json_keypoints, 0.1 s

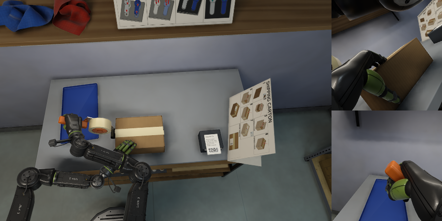R 624 100 245, 39 62 -68, 91 -11 41, 0, tips 15 60 105, 20 37 72, 5 40 65, -9 34 63, -16 25 73. L 492 -206 82, 57 -47 -67, -51 44 -74, 96, tips 15 9 124, 21 -103 125, 4 -103 125, -13 -103 122, -28 -100 104. Base. Camera 168 -369 1237, 44 -3 -90, -6 -100 1
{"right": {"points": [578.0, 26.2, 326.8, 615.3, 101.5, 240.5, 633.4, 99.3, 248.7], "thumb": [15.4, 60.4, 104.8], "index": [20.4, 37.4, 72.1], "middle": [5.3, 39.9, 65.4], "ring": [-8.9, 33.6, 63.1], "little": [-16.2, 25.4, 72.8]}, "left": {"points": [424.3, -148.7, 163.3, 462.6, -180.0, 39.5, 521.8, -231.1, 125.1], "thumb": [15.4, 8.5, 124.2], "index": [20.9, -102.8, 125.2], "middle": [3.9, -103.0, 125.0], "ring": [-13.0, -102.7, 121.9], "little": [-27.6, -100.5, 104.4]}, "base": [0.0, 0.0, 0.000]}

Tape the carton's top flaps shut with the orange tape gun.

{"right": {"points": [579.6, 21.7, 328.3, 616.5, 94.2, 239.5, 634.6, 92.2, 247.7], "thumb": [19.4, 79.1, 91.1], "index": [19.6, 35.8, 69.8], "middle": [5.3, 40.9, 62.9], "ring": [-9.9, 36.1, 59.6], "little": [-15.2, 25.4, 73.1]}, "left": {"points": [427.4, -148.5, 154.9, 465.9, -180.1, 34.5, 520.3, -225.9, 106.4], "thumb": [15.5, 7.7, 124.1], "index": [20.1, -88.1, 128.9], "middle": [3.0, -89.2, 126.9], "ring": [-13.1, -102.6, 121.9], "little": [-27.8, -101.4, 104.2]}, "base": [0.0, -0.1, 0.000]}
